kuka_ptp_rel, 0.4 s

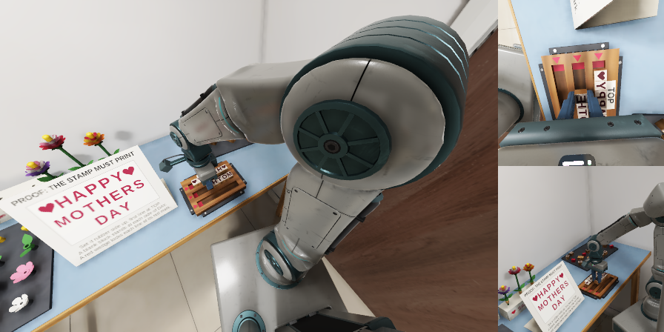R joints -20 -2 13 130 1 52 -75, 329 178 48, 0 1 -100, 95 30 0, 23. Torso joints 327. Camera -4 129 531, 59 -18 -79, -28 -96 0

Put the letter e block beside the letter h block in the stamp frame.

PTP_REL {A1 0.08, A2 1.24, A3 -0.04, A4 1.23, A5 -0.33, A6 -2.44, A7 0.06}
GRIP(0.0)
